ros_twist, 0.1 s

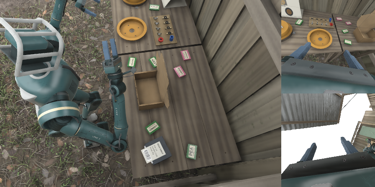R 363 -42 503, 10 72 68, 41 59 -69, 80. L 374 455 248, 74 -36 -57, -43 -90 1, 110. Base. Camera 319 -582 1171, 13 38 -92, 95 -32 0

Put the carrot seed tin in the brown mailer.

right_twist: {linear: {x: -0.018, y: -0.244, z: -0.130}, angular: {x: -0.13, y: -1.09, z: -0.51}}
right_gripper: {position: 0.080}
left_twist: {linear: {x: 0.000, y: 0.000, z: 0.000}, angular: {x: 0.00, y: 0.00, z: 0.00}}
left_gripper: {position: 0.110}
cmd_vel: {linear: {x: 0.000, y: 0.000}, angular: {z: 0.00}}
